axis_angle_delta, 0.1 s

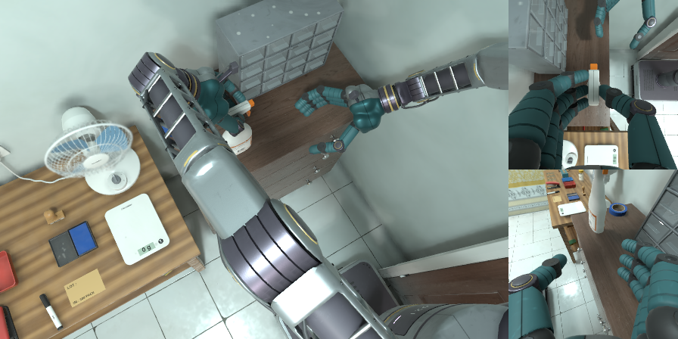R 795 -80 1007, 29 80 -53, 94 -34 1, 124, tips 0 -77 232, 37 75 235, 0 75 235, -37 74 235. L 896 159 1158, 0 -52 -85, -100 0 0, 18, tips 0 25 231, 37 -22 234, 0 -21 234, -37 -21 234. Camera 434 400 2095, 28 -21 -94, -49 -87 4

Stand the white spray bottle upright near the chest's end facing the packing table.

right position: -0.2 -0.1 0.1; rotation: 0.18 0.82 0.54 0.9; gripper: 12.5; thumb: 0.0 -0.1 0.0; index: 0.0 0.1 0.0; middle: 0.0 0.1 0.0; ring: 0.0 0.1 0.0
left position: 1.1 3.7 0.0; rotation: 0.02 -0.02 1.00 8.0; gripper: 0.3; thumb: 0.0 -2.0 -0.8; index: 0.0 1.0 -0.4; middle: 0.0 1.0 -0.4; ring: 0.0 1.0 -0.4
